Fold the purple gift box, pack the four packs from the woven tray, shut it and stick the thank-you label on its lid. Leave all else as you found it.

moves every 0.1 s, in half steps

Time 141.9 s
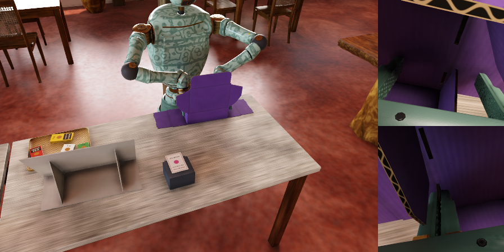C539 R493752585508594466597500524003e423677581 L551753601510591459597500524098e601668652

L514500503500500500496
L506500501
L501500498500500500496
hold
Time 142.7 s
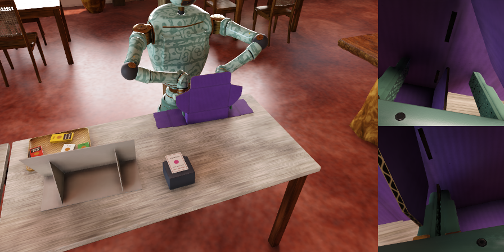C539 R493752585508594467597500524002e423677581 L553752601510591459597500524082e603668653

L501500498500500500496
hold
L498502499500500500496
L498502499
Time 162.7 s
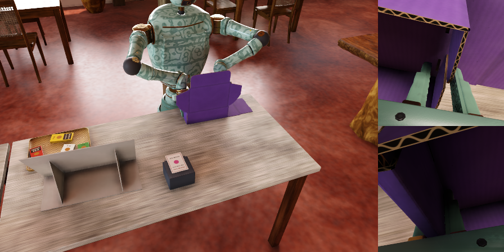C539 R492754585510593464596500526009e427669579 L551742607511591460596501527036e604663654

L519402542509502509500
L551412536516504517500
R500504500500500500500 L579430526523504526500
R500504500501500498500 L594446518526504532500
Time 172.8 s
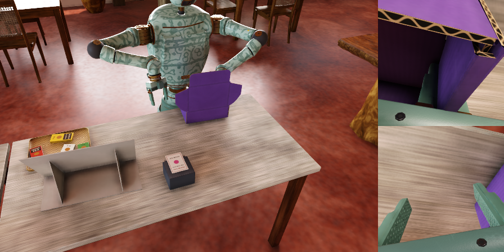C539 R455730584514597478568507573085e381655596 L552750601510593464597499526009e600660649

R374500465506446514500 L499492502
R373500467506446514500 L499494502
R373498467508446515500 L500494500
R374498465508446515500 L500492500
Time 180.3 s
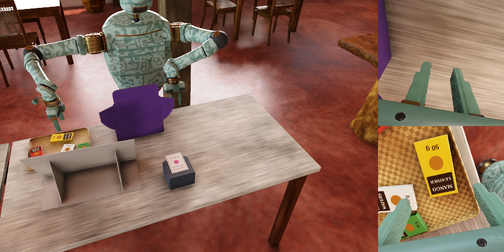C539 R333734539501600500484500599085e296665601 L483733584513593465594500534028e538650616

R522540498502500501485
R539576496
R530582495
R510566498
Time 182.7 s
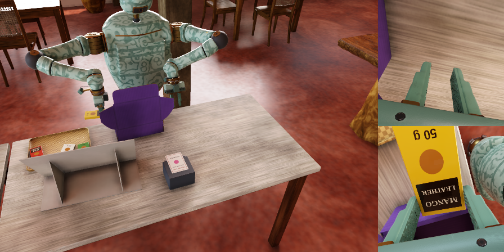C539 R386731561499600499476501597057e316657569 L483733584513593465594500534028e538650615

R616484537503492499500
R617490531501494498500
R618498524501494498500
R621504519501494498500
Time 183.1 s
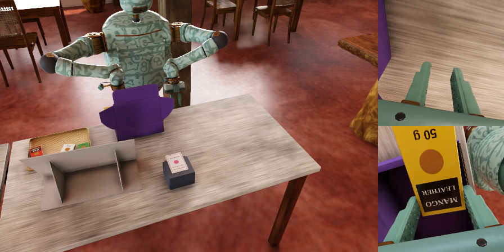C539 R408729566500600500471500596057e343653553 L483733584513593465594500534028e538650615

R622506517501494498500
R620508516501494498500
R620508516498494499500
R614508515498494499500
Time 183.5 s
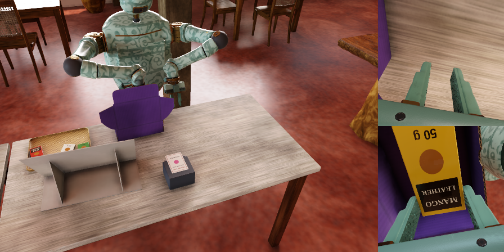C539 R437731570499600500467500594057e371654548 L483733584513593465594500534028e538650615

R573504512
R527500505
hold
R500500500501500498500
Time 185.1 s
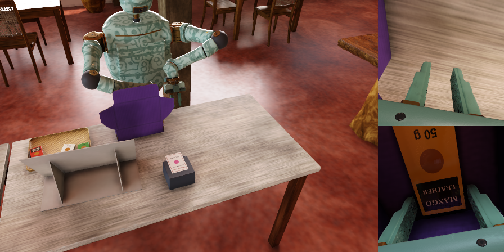C539 R447756571500600500466500594068e383672550 L483733584513593465594500534028e538650615

R499496502
R499472502
R500440500
R497408501
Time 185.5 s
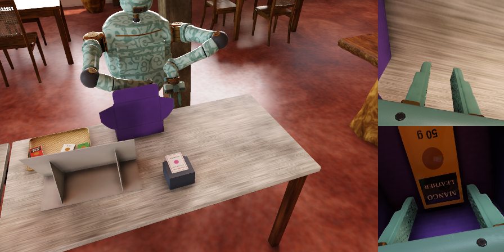C539 R447750571500600500466500594068e383668549 L483733584513593465594500534028e538650615

R492390502500502500517
R455404503502518501500
R418430502502534501500
R392458490502546501500
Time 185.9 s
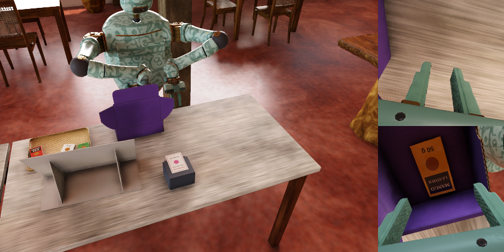C539 R438730571501600500478500598085e372653548 L483734584513593465594500534028e538650616

R382476476501554503500
R382490462501558503500
R384494454502562501500
R387498449502562501500
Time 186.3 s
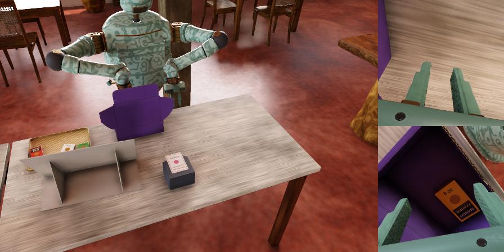C539 R413727564501600500520500598085e345649553 L483734584513593465594500534028e538650616

R389502445501560503500
R388504443501560503500
R389504441499560502500
R388504438500562500500
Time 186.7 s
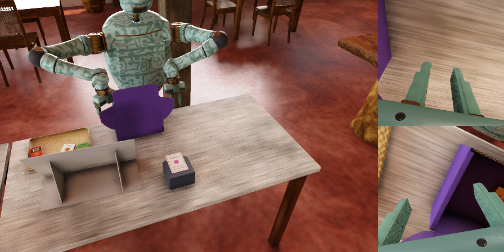C539 R390727552501600500560500580085e321652566 L483733584513593465594500534028e538650616

R388504438500562500500
R391506437501560503500
R392508434501560503500
R398514428499560502500
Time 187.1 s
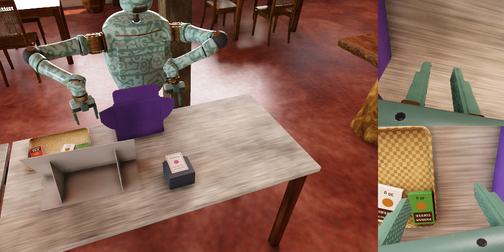C539 R366728538501600500589499546085e308657579 L483733584513593465594500534028e538650616

R402518421499558502500
R415526409500556500500e508496489
R432532410500550500500
R459522440499530502500
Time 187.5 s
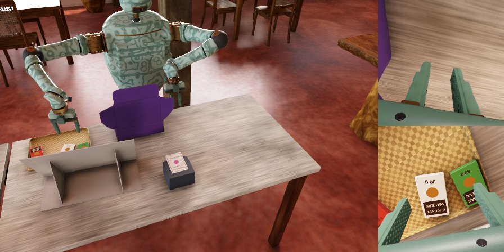C539 R350733523501600501599499511085e308657578 L483733584513593465594500534028e538649616

hold
R496500498
hold
R498506495499500502489
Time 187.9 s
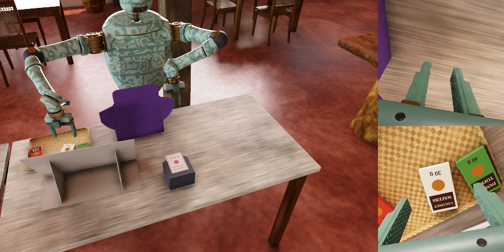C539 R346735518500600500600500503085e309657576 L483733584513593465594500534028e538649616

R494536477
R491566461e532522465
R494574469
R497566489
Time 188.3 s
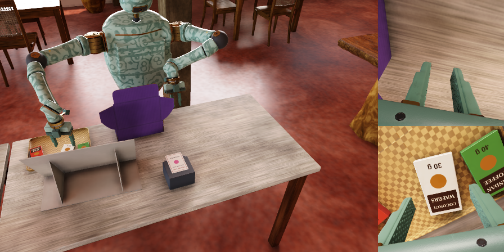C539 R345746512500600501600500503074e315660570 L483733583513593465594500534028e538649616

R500548500498500499500
R499534502
R500522500
R500512500500500500478
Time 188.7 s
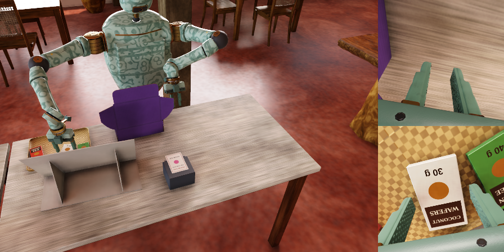C539 R345755512500600500600500503074e317664569 L483733584513593465594500534028e538649616

hold
hold
hold
R499496502
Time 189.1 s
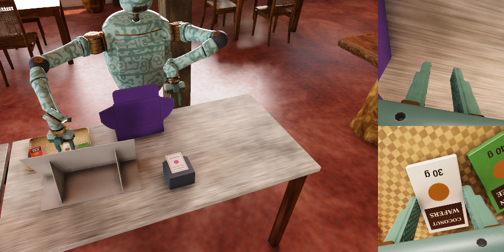C539 R345755512500600501600500503057e317664568 L483733584513593465594500534028e538649616

R499476502498500499495
R505454507
R529448540500496500500
R555452575502492501500
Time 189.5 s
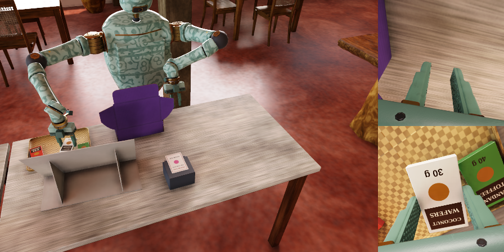C539 R349747517500600499600500505056e313661572 L483733583513593465594500534028e538649616

R567456592502492501500
R568456597502492501500
R568456595503490499500
R570456594503490499500
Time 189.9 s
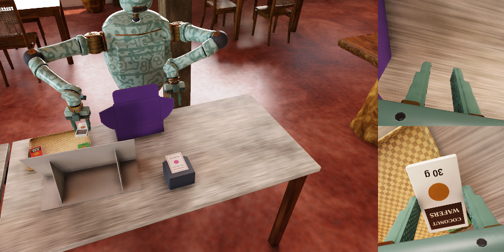C539 R362738535500600499599500510056e308659578 L483733584513593465594500534028e538649616

R577460590503490499500e508482489
R584464585502490501500
R590470577502490501500
R599476570503490499500
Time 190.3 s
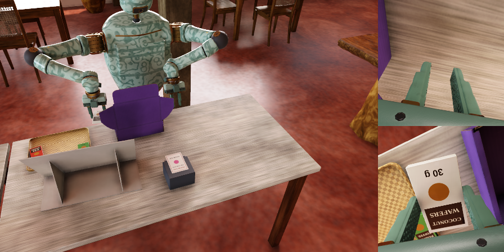C539 R383730554500600499598501518056e313655572 L483733584513593465594500534028e538650615

R606484561503490499500
R611492547503490499500
R616500537503490499500
R621504528501490498500
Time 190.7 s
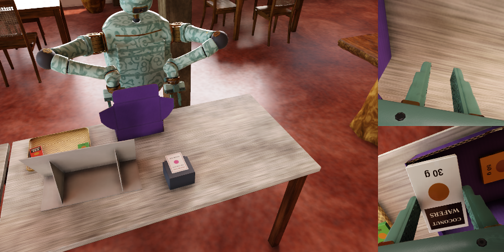C539 R407729563499600500597501526056e336649556 L483733584513593465594500534028e538650615

R621506523501490498500
R622508522501490498500
R625508521501490498500
R617508519499490497500
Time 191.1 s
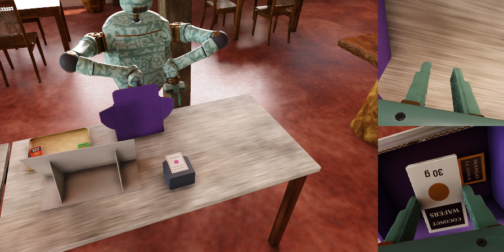C539 R433730567499600500594501533056e365649549 L483733584513593465594500534028e538650615

R572506513
R528502506
R504500502501500498500
hold
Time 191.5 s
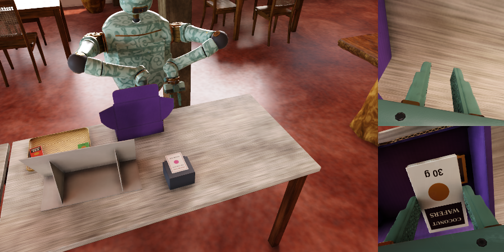C539 R439731568500600500594500534056e374650549 L482733584513593465594500534028e538650615

hold
R504536502
R504572502
R504584500
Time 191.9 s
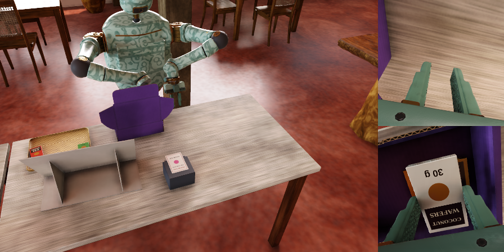C539 R440741568500600500594500534056e376655548 L483733584513593465594500534028e538650616

R503578499
R499558502
R499534502498500499513
R500514500
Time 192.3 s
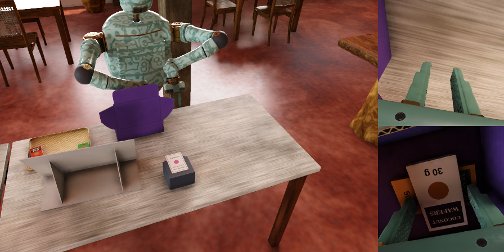C539 R440752568500600500594500534069e378664548 L483733584513593465594500534028e538650615

hold
hold
R499494502
R499470502
R499442502500500500515
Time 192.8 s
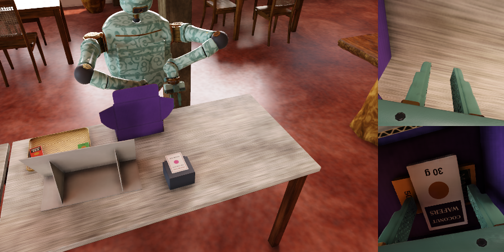C539 R440750568500600500594500534069e377663548 L483734583513593465594500534028e538650615

R493410501
R478392502
R440412502
R400446497
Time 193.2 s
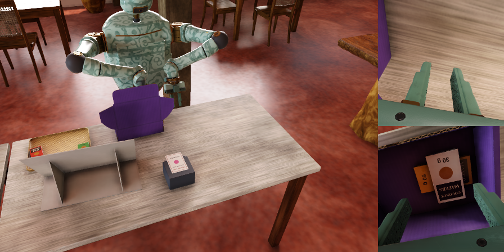C539 R434730568501600499594500534084e368648549 L483733584513593465594500534028e538650615

R381474477
R378488458502498501500
R381496446
R384500441
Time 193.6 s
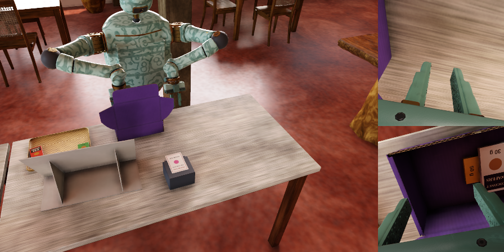C539 R409726560501600500594499535084e339648555 L483733584513593465594500534028e538650616

R387504436499500502500
R388506434
R388506429
R390508426
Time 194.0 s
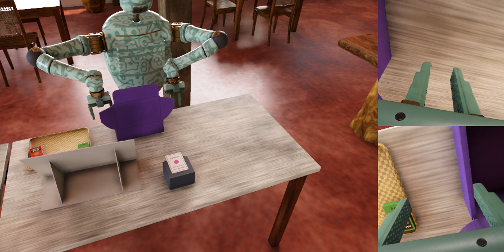C539 R387727548501600500594499535084e317653568 L483733584513593465594500534028e538650616

R395512421
R402518416499500502500
R418530407
R439536402
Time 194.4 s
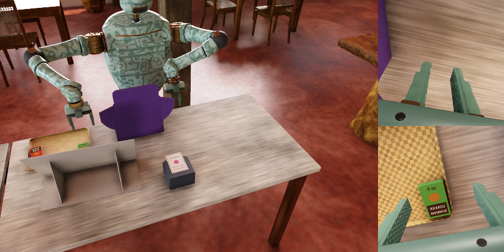C539 R364731528501600501594499535084e311657574 L483733584513593465594500534028e538650616

R465526434
R487510477
hold
R497498501497500501500
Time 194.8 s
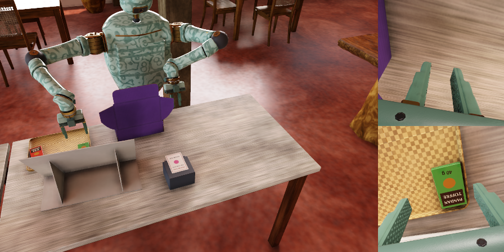C539 R359734520500600501594500535084e313658572 L483733584513593465594500534028e538650615

R498500499
R504506497500500500477
R524536485504500493500
R541566474505500487500e540516462
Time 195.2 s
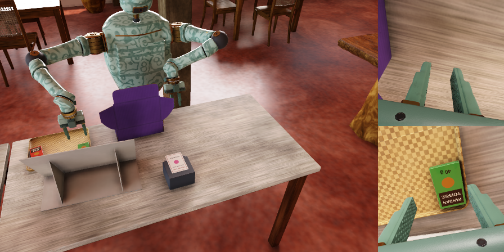C539 R360736519501600501594499535070e315659570 L483733584513593465594500534028e538650615

R532574478503500490500e537520468
R511562492e520520483
R500546500e511518492
R499534502e507514495
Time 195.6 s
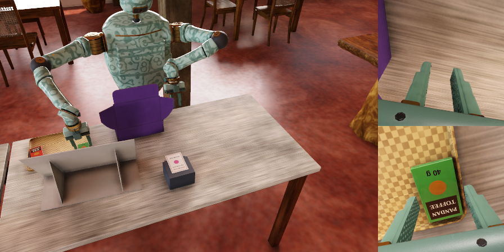C539 R365751516506600503593493535061e321663565 L483733584513593465594500534028e538650615

R500518500
R496508500
R487500495
R477500492
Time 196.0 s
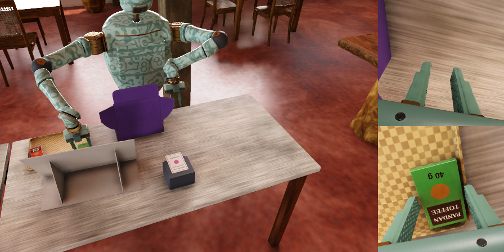C539 R364754516506600503593493535061e321664565 L483733584513593465594500534028e538650615

R479500493499500502500
R487500495498500504500
R495502497496500507500
R498502499494500511500
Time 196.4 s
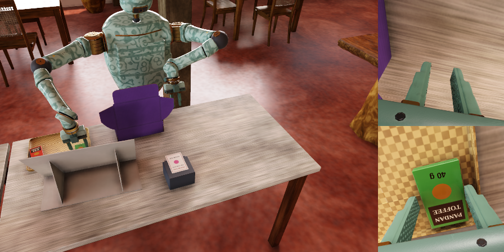C539 R361755514504600501593496536061e321665565 L483733584513593465594500534028e538650615

hold
hold
hold
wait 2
R497500501
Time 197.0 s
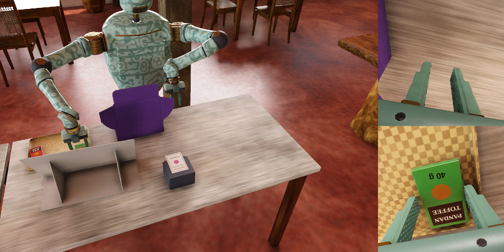C539 R361755514500600500593500536061e321664565 L483733584513593465594500534028e538650615

hold
R499500502
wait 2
R499500502502500501486
hold
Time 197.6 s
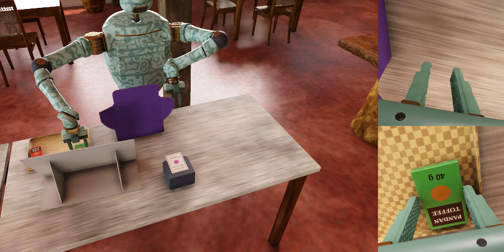C539 R361755514500600500593500536054e321664565 L483733584513593465594500534028e538650615

hold
hold
R500496500500500500492
R500476500
R503454506500496500500
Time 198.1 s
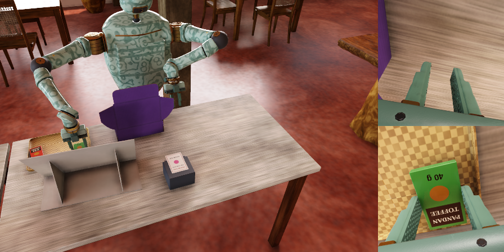C539 R361752514500600500593500536054e321664565 L483734583513593465594500534028e538650615

R520446543500474500500
R537446579499450502500
R544448596499440502500
R545448599500438500500
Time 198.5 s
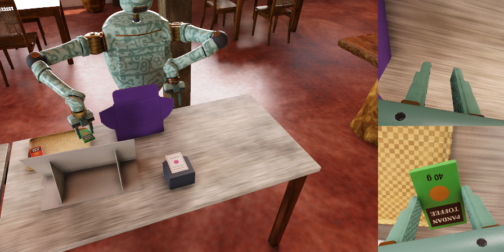C539 R368740530500600499575501566054e314660571 L483733584513593465594500534028e538650615

R546450597503436499500
R548450598502436501500e494482508
R548452593502438501500
R553454592502436501500
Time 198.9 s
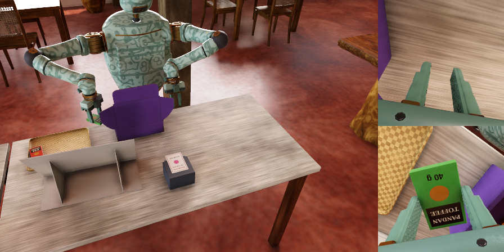C539 R379730550500600499537501593054e312657573 L483733584513593465594500534028e538649616

R561462582502436501500
R570474569502436501500
R588492544502438501500
R602508520500442500500
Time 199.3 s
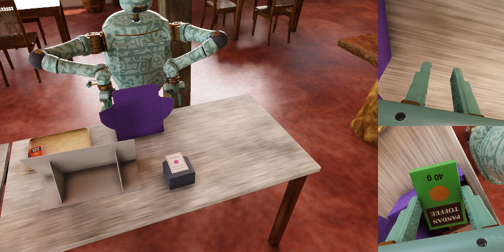C539 R396726562499600500492500600054e323654564 L483733584513593465594500534028e538649615

R610522497501448498500
R607528486501456498500
R569520489499474497500
hold
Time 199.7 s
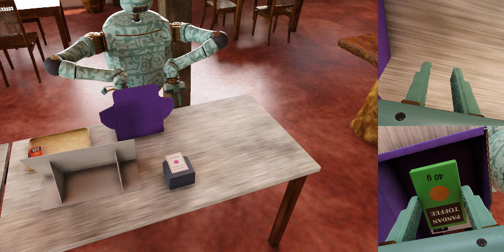C539 R414730560499600500466500594054e344656552 L483734583513593465594500534028e538649615

R502500501499498497500
Re500494500
hold
hold
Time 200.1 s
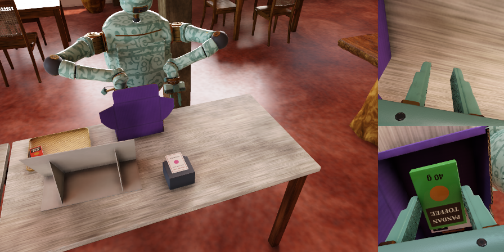C539 R414730560500600500466500594054e344655552 L483734584513593465594500534028e538650615

R503544499
R505588496
R505604496
R502594496
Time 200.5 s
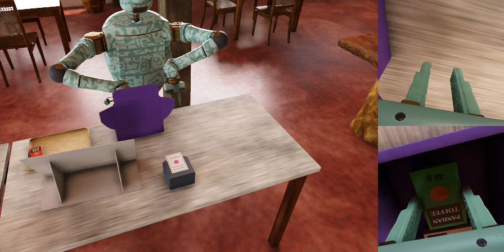C539 R414748559499600500466499594054e347664551 L483734583513593465594500534028e538650616

R500566500
R499538502499500497511
R499518502
hold
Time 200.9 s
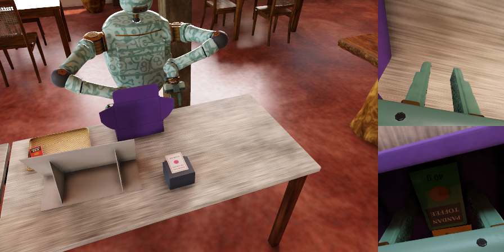C539 R414756559500600500465500594065e348671552 L483733584513593465594500534028e538650615

hold
R499494502
R499470502
R500440500
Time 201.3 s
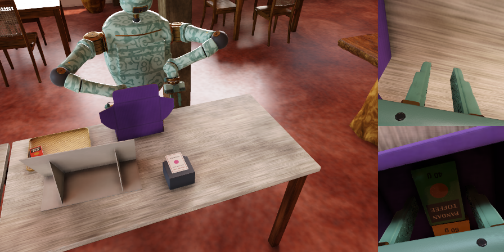C539 R414751559501600500466500594065e347670552 L483734583513593465594500534028e538650615

R500408500
R490394502501500503538
R448416495501498503500
R405456486500496500500
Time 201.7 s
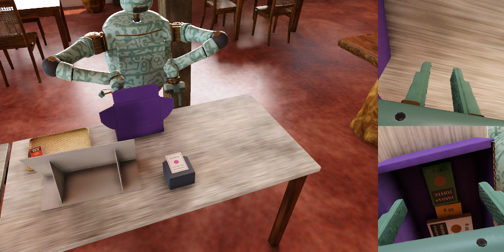C539 R407733558500600500465500594103e340658554 L483734584513593465594500534028e538650616

R380486479500496500500
R376498473500496500500
R380502461501494503500
R383504452501494503500
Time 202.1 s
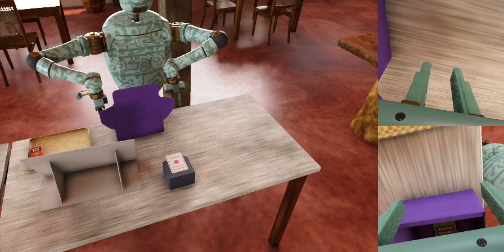C539 R381732551500600500461500592103e315659570 L483733584513593465594500534028e538650616

R385504444499496502500
R385504439499496502500
R387504436499496502500
R388504434499494502500
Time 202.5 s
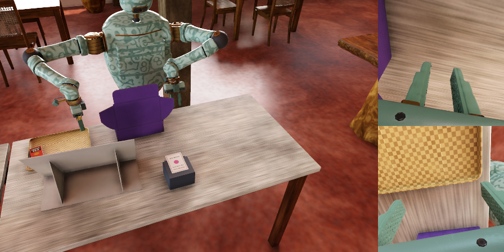C539 R357733538500600501458500591103e304661584 L483733584513593465594500534028e538650616

R388504429
R388504429497496501500
R390504430497494501500
R390502430
